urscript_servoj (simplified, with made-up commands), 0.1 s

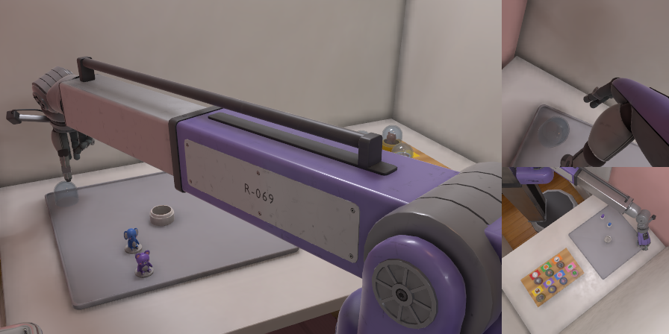R joints 36 87 302 -23 -56 40, 739 -556 92, -1 0 -100, 38 -93 0, 86, tips 15 -3 122, 24 98 121, 6 98 123, -9 32 78, -18 33 70. Torso joints 641. Base. Camera 151 422 605, 18 -88 -43, -98 -20 0
servoj([0.6258, 1.5110, 0.302, -0.4000, -0.9821, 0.6921])
rq_move(20)
set_thumb([0.015, -0.003, 0.122])
set_index([0.024, 0.098, 0.121])
set_middle([0.006, 0.098, 0.123])
set_ring([-0.009, 0.032, 0.078])
set_little([-0.018, 0.033, 0.070])
set_torso([0.641])
set_base([0.000, 0.000, 0.0000])

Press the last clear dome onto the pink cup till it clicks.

servoj([0.6085, 1.4956, 0.309, -0.4043, -0.9662, 0.7088])
set_ring([-0.009, 0.031, 0.078])
set_little([-0.018, 0.033, 0.071])
set_base([0.000, 0.000, 0.0002])
